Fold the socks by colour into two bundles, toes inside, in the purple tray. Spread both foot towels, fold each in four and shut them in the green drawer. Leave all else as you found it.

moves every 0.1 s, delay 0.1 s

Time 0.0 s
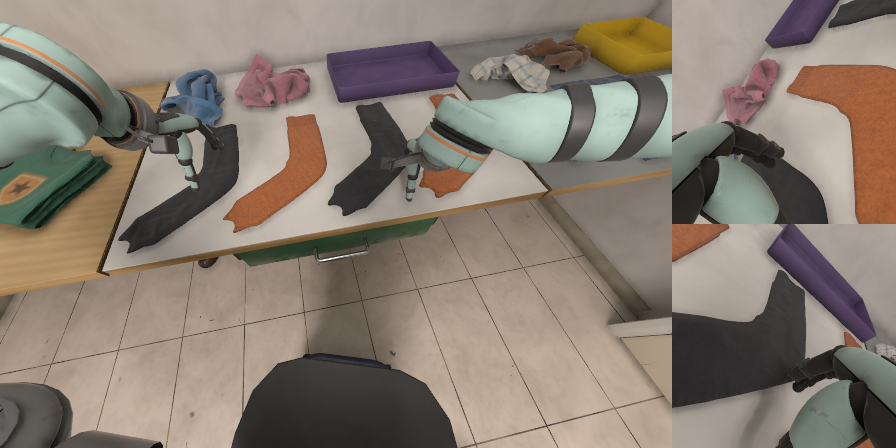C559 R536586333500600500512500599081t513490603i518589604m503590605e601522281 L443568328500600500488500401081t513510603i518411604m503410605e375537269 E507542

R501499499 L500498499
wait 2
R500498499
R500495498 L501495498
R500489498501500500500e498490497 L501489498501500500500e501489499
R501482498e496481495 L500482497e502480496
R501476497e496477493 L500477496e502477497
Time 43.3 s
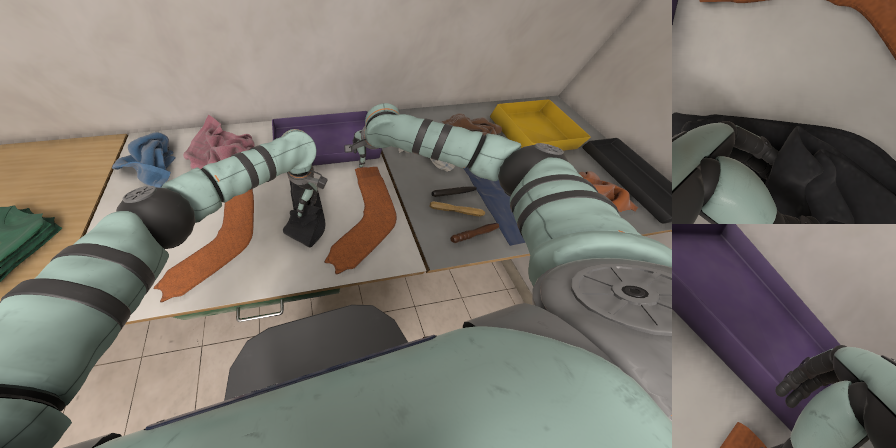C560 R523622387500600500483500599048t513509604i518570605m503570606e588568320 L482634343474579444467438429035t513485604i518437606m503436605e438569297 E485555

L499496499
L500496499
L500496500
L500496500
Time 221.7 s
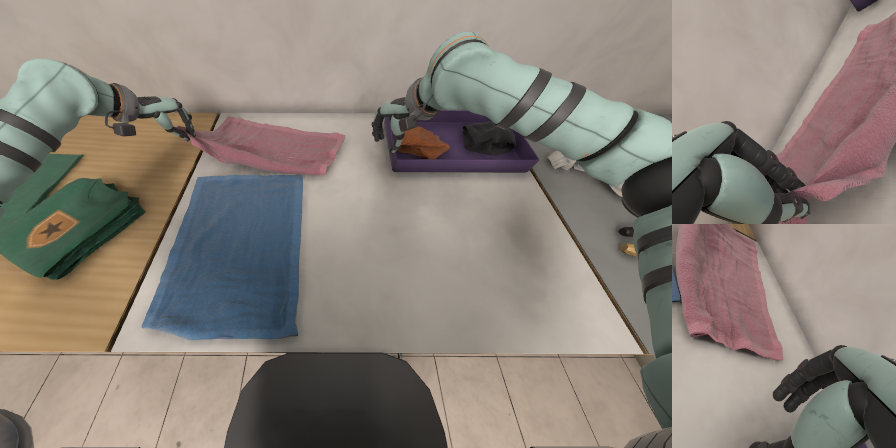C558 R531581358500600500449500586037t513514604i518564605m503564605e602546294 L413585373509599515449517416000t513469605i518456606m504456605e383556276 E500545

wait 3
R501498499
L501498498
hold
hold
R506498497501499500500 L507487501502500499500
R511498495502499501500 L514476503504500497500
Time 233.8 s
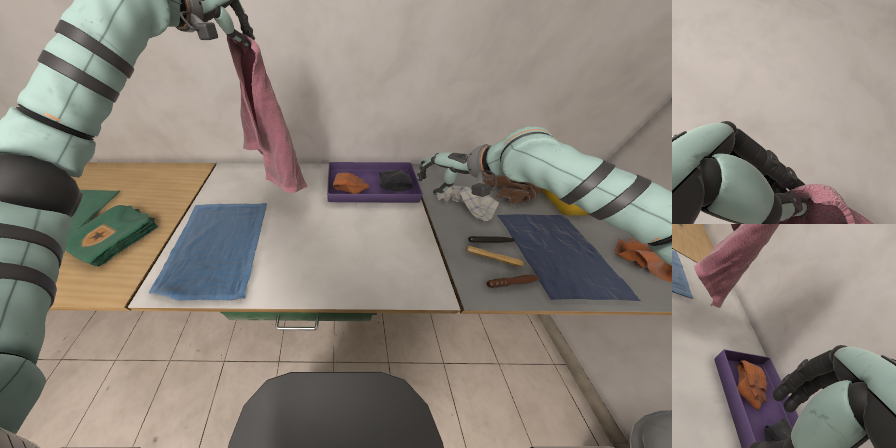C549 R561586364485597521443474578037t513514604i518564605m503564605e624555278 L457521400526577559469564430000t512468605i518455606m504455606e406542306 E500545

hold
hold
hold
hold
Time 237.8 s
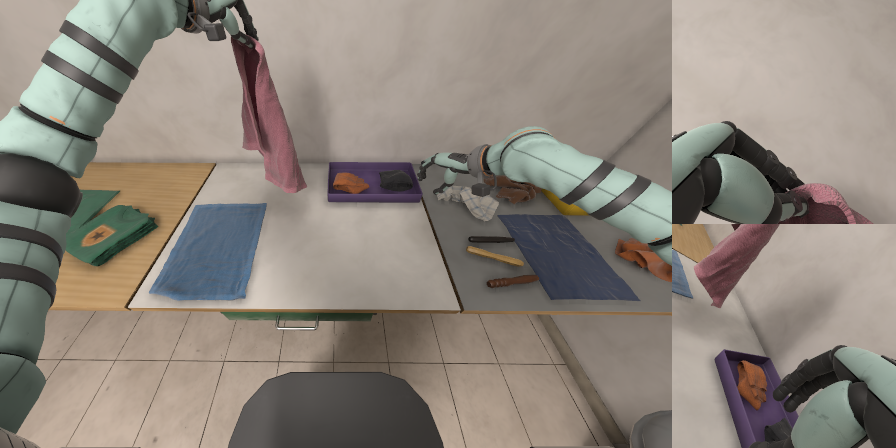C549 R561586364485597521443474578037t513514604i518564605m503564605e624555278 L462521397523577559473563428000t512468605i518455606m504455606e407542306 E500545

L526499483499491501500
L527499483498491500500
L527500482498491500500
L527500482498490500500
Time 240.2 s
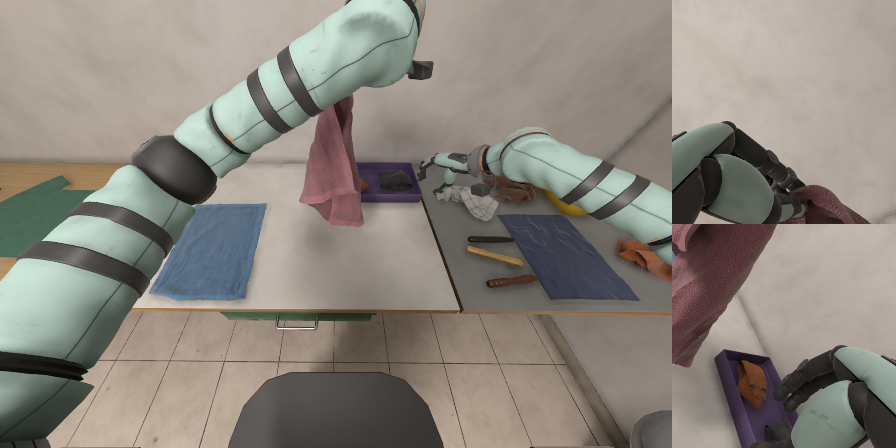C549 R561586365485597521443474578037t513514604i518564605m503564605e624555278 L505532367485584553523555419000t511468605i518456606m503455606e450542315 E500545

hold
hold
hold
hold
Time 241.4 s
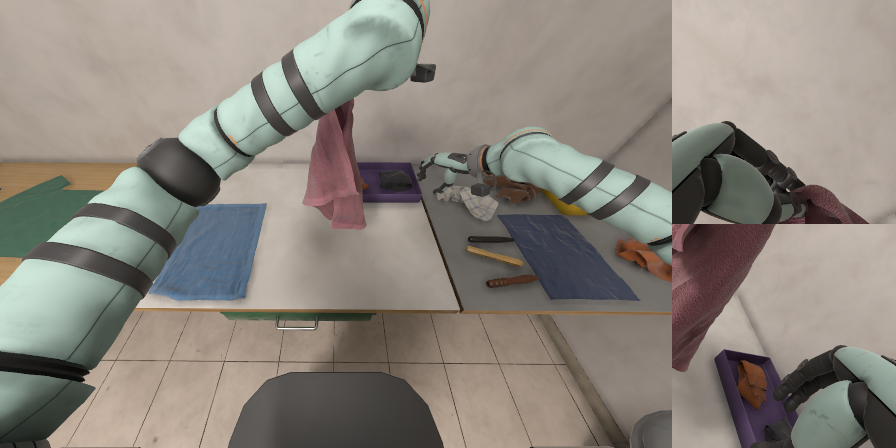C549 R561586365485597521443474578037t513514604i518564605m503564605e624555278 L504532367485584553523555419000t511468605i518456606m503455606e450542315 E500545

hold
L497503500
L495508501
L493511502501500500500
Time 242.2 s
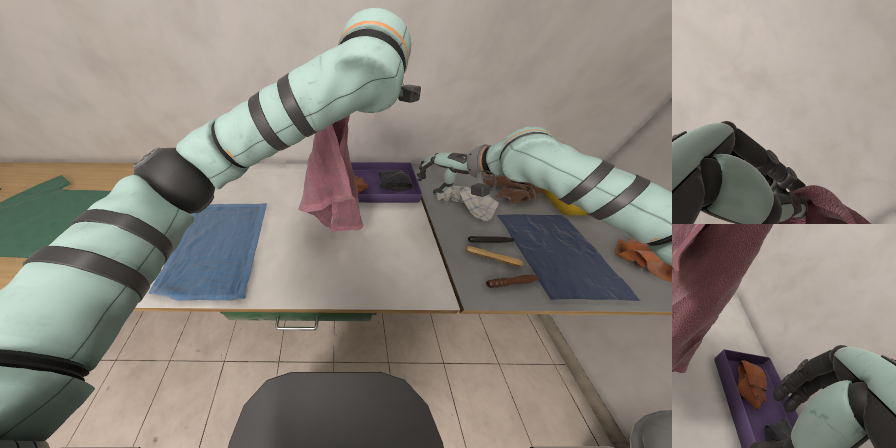C549 R561586365485597521443474578037t513514604i518564605m503564605e624555278 L501540370485583554522556420000t511468605i518456606m503455606e445547315 E500545

L492513504e489503500
L492513505501500500500
L491512506
L490512507501500501500
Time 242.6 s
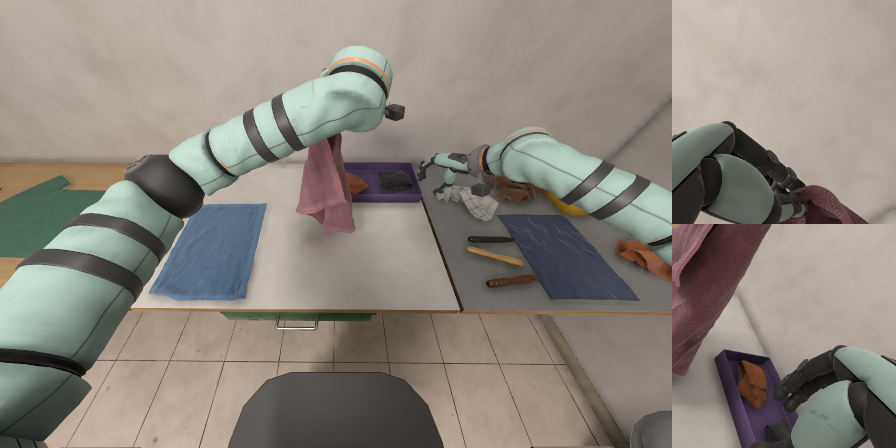C549 R561586365485597521443474578037t513514604i518564605m503564605e624555278 L498546373485582555522557421000t511468605i518456606m503455606e440549315 E500545

L490513508
L489512508501499500500
L489512508502499500500
L489512509
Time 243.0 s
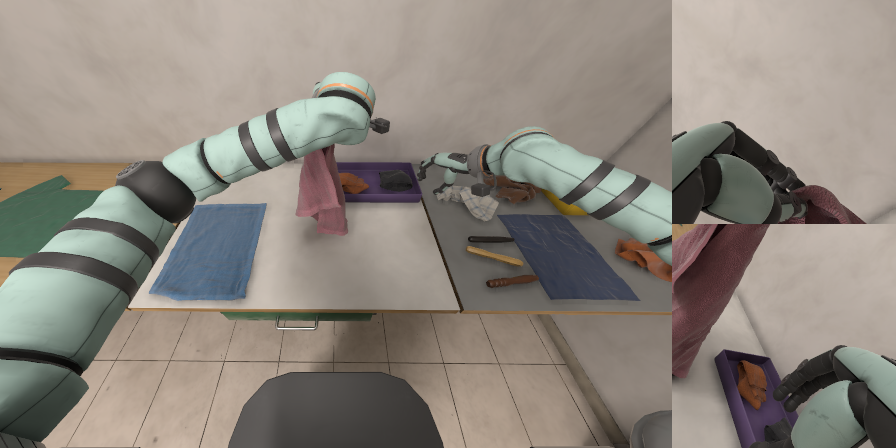C549 R561586365485597521443474578037t513514604i518564605m503564605e624555278 L494553377484581556522559422000t511468605i518456606m503455606e436552315 E500545

L488512510
L488512509501500500500
L488512509e490500499
L488512510501500500500
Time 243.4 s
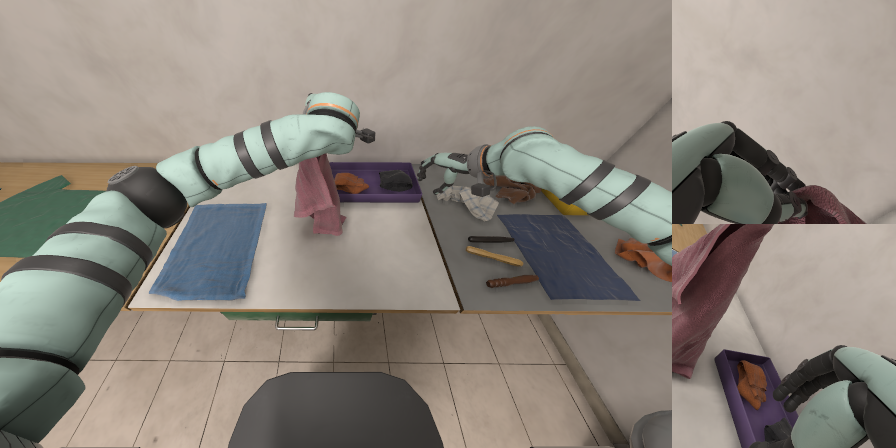C549 R561586365485597521443474578037t513514604i518564605m503564605e624556278 L490559382484580558522560423000t511468605i518456606m503455606e431553314 E500545

L489511509
L489511509501500500500
L489511509502500500500
L489511508
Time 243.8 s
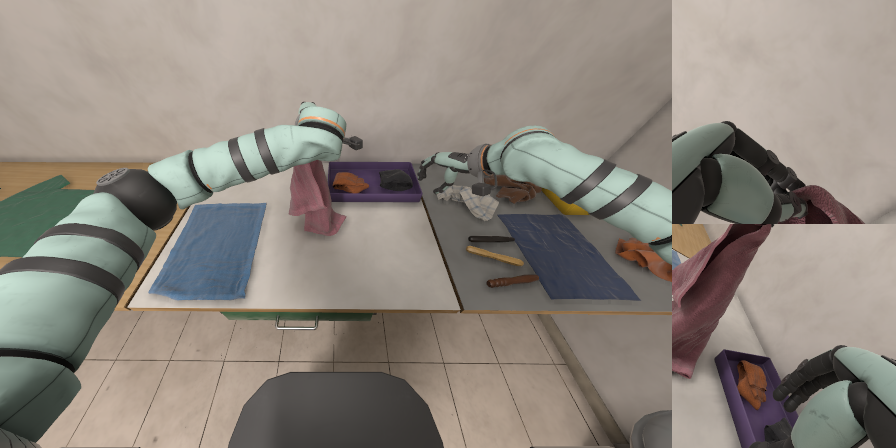C549 R561586364485597521443474578037t513514604i518564605m503564605e624555278 L485564387483579559522561424000t511468605i518456606m503455606e428554313 E500545

L489511508501500500500
L489512509501500500500
L489512509502500500500
L489512509e495501498
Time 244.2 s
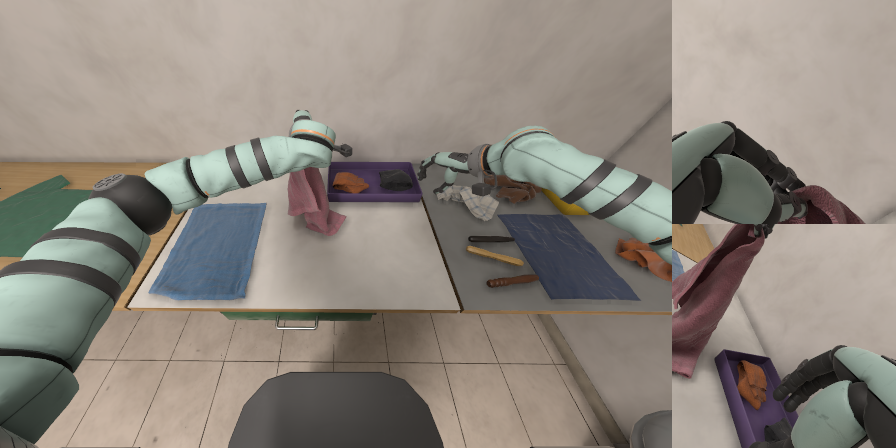C549 R561586364485597521443474578037t513514604i518564605m503564605e624555278 L481570391483578560521562425000t511468605i518456606m503455606e426556313 E500545

L489512508502500501500
L488511508
L489512509501500500500
L490511509502500500500
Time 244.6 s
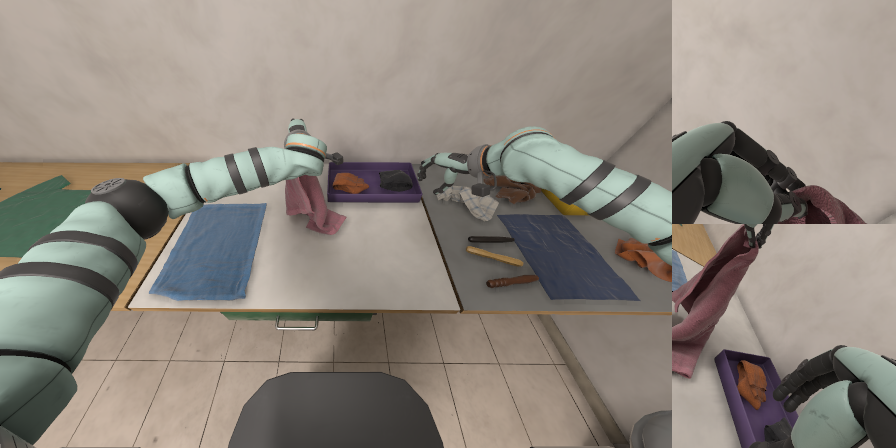C549 R561586365485597521443474578037t513514604i518564605m503564605e624555278 L476577396482577562521564426000t511468605i518456606m503455606e424558312 E500545

L490510508
L490509507501500500500
L491509506501500500500
L492508505502500500500
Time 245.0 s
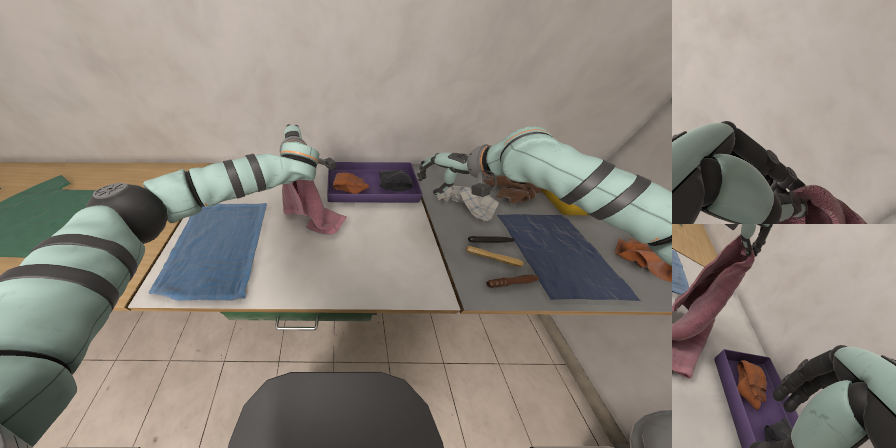C549 R561586364485597521443474578037t513514604i518564605m503564605e624555278 L472582400482575563521566428000t511468605i518456606m503455606e423559311 E500545

L493506504
L495503502
hold
hold
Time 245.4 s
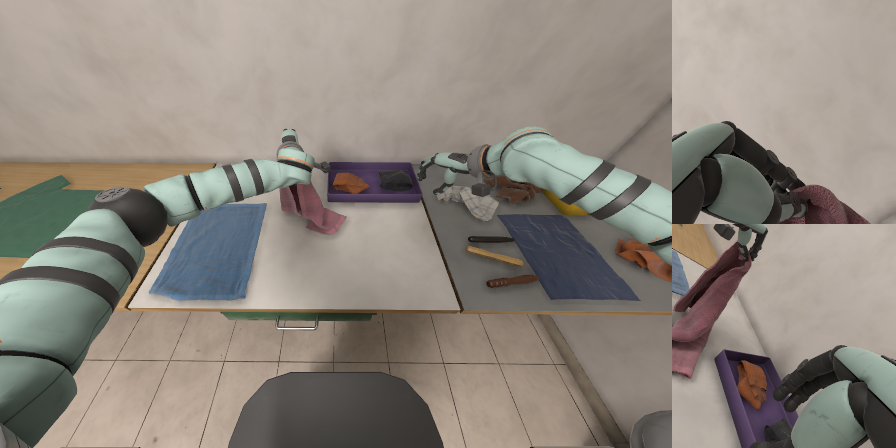C549 R561586364485597521443474578037t513514604i518564605m503564605e624555278 L470585402482574564520567428000t511468605i518456606m503455606e423560311 E500545

hold
hold
L500498499
hold
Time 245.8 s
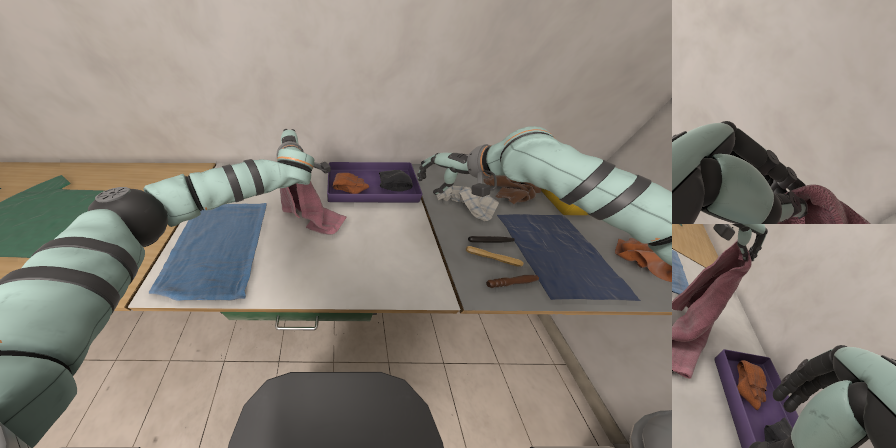C549 R561586364485597521443474578037t513514604i518564605m503564605e624555278 L470585402482574564520567428000t511468605i518456606m503455606e423560311 E500545

hold
L499498499
hold
hold
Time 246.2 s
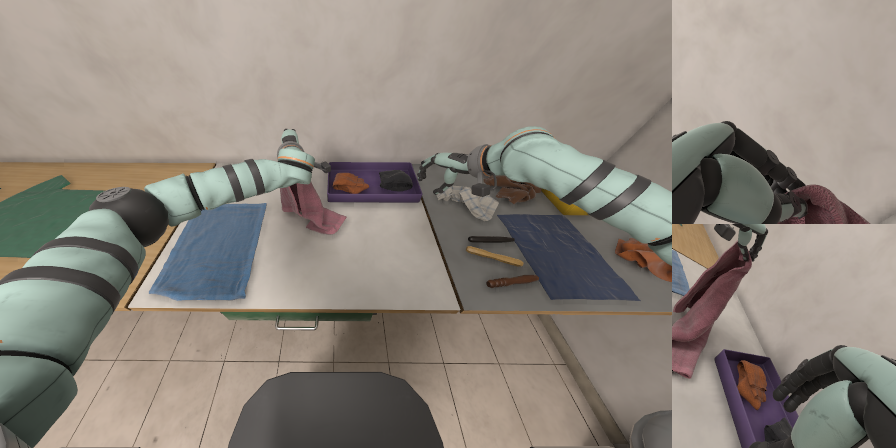C549 R561586364485597521443474578037t513514604i518564605m503564605e624555278 L470585403482574564520567428000t511468605i518456606m503455606e423560311 E500545

hold
hold
hold
hold
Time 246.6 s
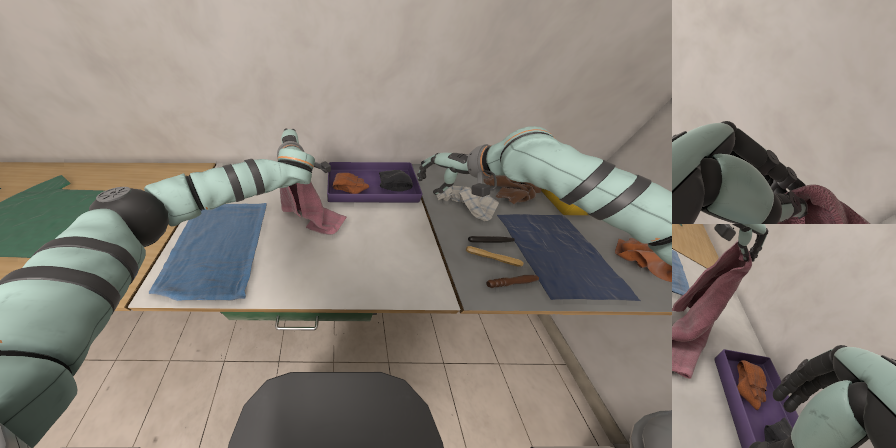C549 R561586364485597521443474578037t513514604i518564605m503564605e624555278 L470585403482574564520567428000t511468605i518456606m503455606e423560311 E500545

hold
hold
L500498498
L500498497 B501501500
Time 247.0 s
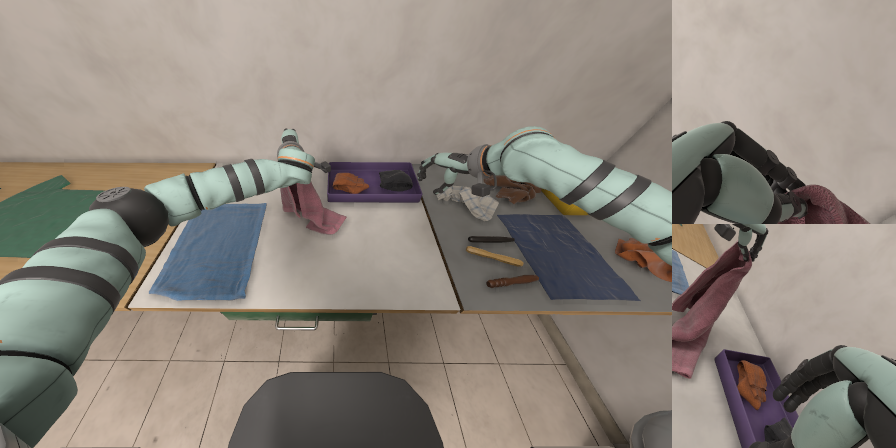C549 R561586364485597521443474578037t513514604i518564605m503564605e624555278 L470585403482574564520567428000t511468605i518456606m503455606e424560311 E500545

L501498496 B502502500
L502499496 B503503500
L503499495e503498501 B505504500
L504499493 B506506500
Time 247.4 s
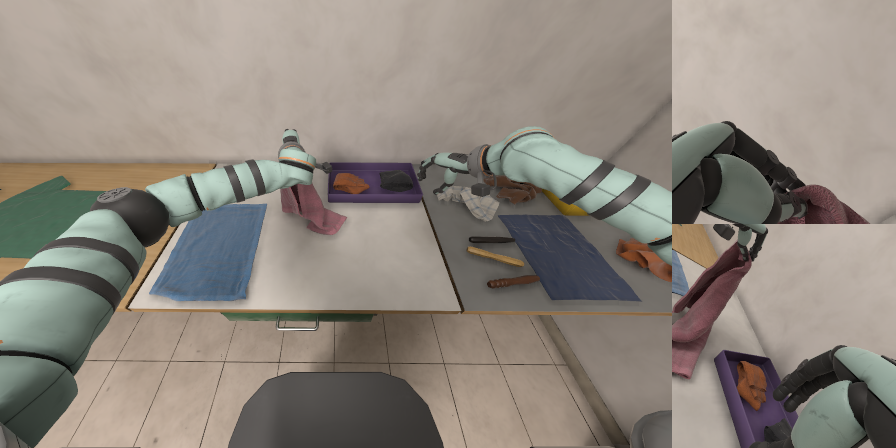C549 R561586365485597521443474578037t513514604i518564605m503564605e623555279 L472585401482574564520567428000t511468605i518456606m503455606e423560312 E500545

L505499493 B506507500
L505499492 B507507500
L506497490 B508508500
L508498489 B509509500
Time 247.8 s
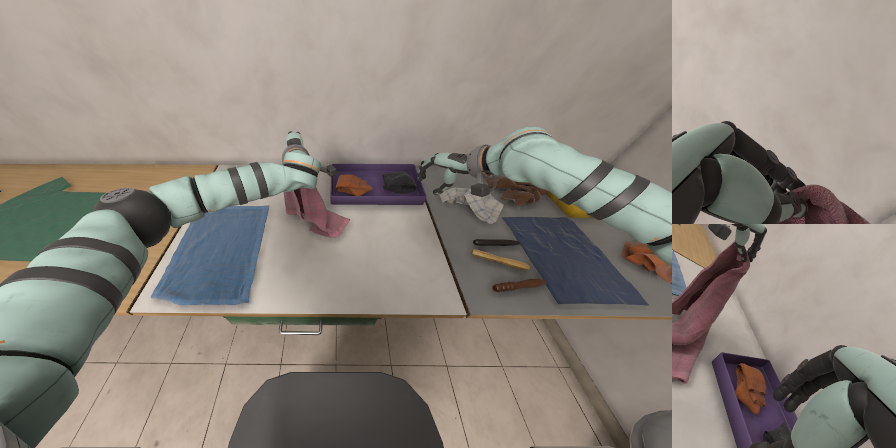C549 R561586365485597521443474578037t513514604i518564605m503564605e623556279 L475585398482574564520567428000t511468605i518456606m503455606e424561312 E500545

L508499489 B510509500
L508499489 B511510500
L510499488 B511511500
L510499488 B511511500
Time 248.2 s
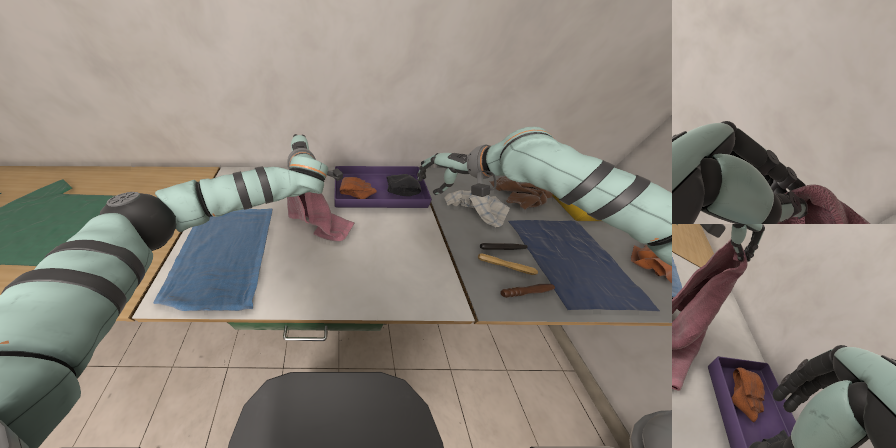C549 R561586365485597521443474578037t513514604i518564605m503564605e623556279 L479585394482574564520567428000t511468605i518456606m503455606e425564312 E500545

L509498487 B511511500
L510498486e506501501 B511511500
L511498487 B512511500
L510498488 B512511500
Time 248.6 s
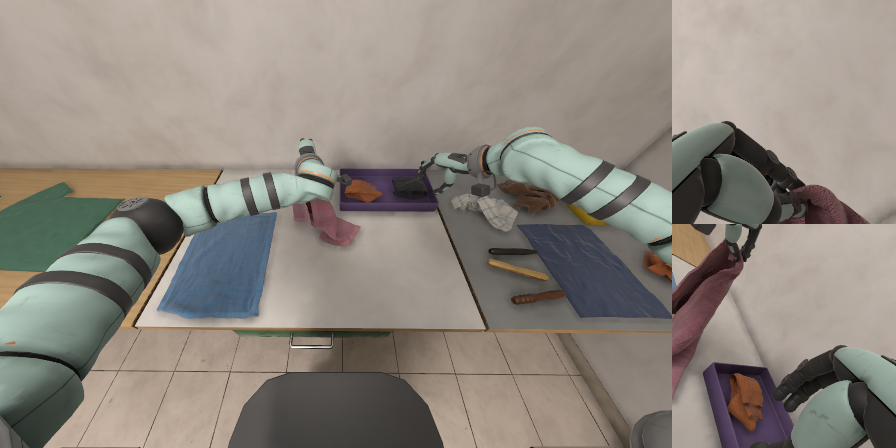C549 R561586365485597521443474578037t513514604i518564605m503564605e623555279 L484585388482574564520567428000t511468605i518456606m503455606e428565312 E500545

L509499488 B511511500
L510499488 B511511500
L509498488 B511511500
L508498488 B510510500
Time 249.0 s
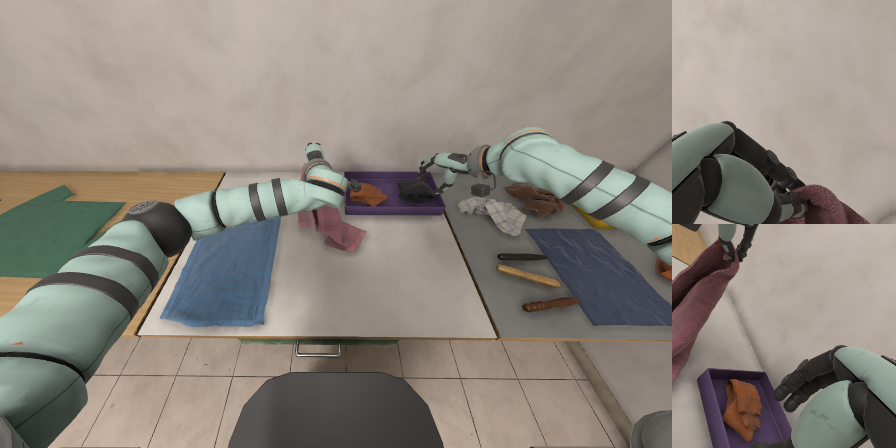C549 R561586365485597521443474578037t513514604i518564605m503564605e623555279 L489585384482574564521567428000t511468605i518456606m503455606e430568312 E500545

L508499489 B509509500
L508499490 B509508500
L507498491 B508508500
L506498492 B507507500
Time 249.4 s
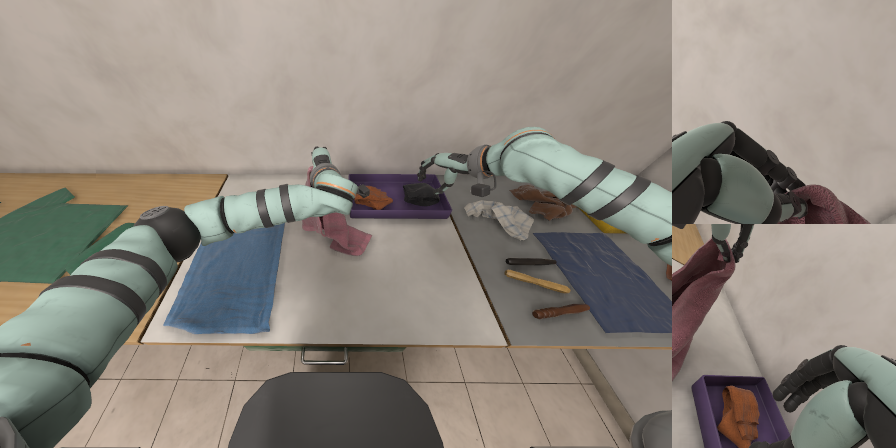C549 R561586365485597521443474578037t513514604i518564605m503564605e623555279 L492585379482574564520567428000t511468605i518456606m503455606e433570311 E500545

L505498492 B506506500
L504498493 B505505500
L503498494 B504504500
L502498495e502497502 B503503500
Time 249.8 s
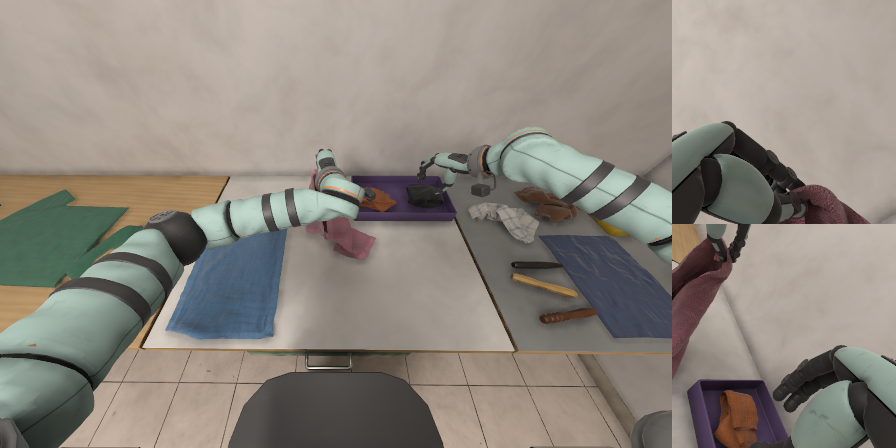C549 R561586364485597521443474578037t513514604i518564605m503564605e624555278 L495585377482574564521567428000t511468605i518456606m503455606e435572310 E500545

L501499497e501496502 B502502500
Le501499501
hold
hold
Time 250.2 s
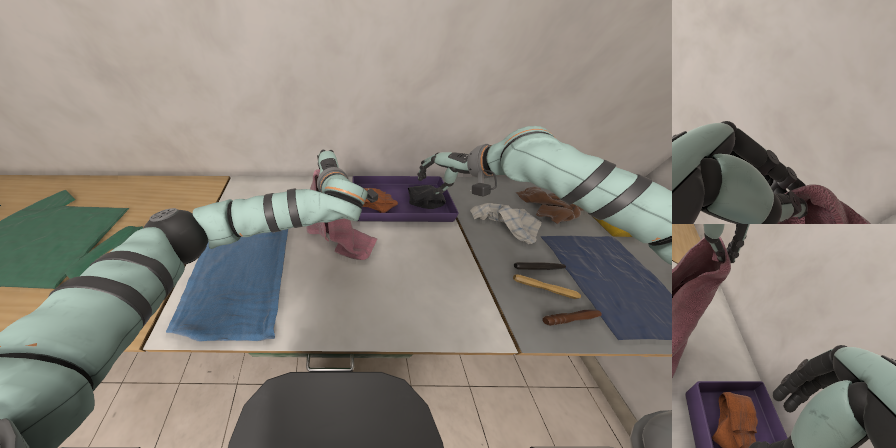C549 R561586364485597521443474578037t513514604i518564605m503564605e624555278 L496584376482574564520567428000t511468605i518456606m503455606e436571310 E500545

hold
hold
hold
hold
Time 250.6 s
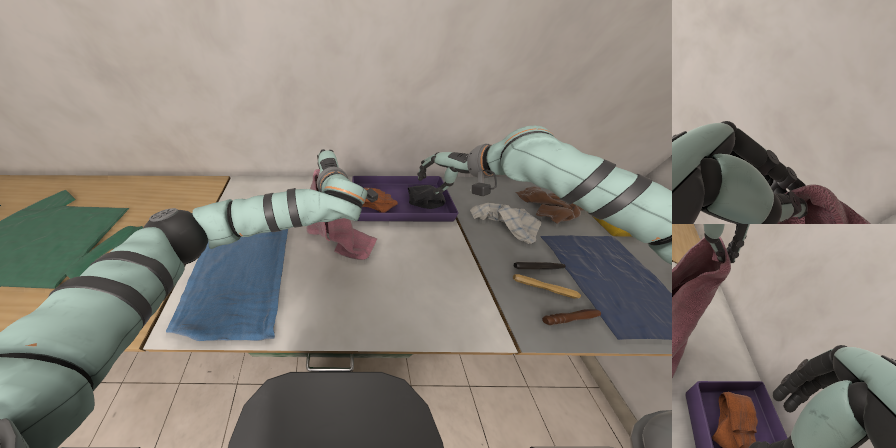C549 R561586364485597521443474578037t513514604i518564605m503564605e624555278 L495584376482574564520567428000t511468605i518456606m503455606e435571311 E500545

hold
R498499498t500499500m500499500 L499498499500501500500
R495502496499503499500t500501500i500499500 L497497499500504500500
R491506494498506499500t501510499i500494499m500496499 L494496501500508500500
